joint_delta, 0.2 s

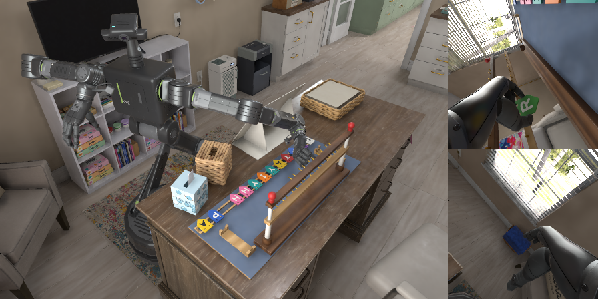R joints 120 7 -86 97 -99 94 -91, 428 76 1149, 0 0 -100, 100 0 0, 96, tips 15 -12 123, 21 106 124, 4 106 125, -13 107 122, -28 104 102. L joints 107 86 109 69 136 103 -24, -37 833 919, 28 88 -39, -95 30 -1, 26, tips 15 -19 124, 14 -74 125, 6 -45 63, -10 -42 56, -22 -42 51. Torso joints 279. Base. Camera 1067 950 1838, -70 -35 -62, -43 90 -1

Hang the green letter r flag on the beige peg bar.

L500501500495498497500485t501485497i502516497m500500500r500499500l500500500 B500500500
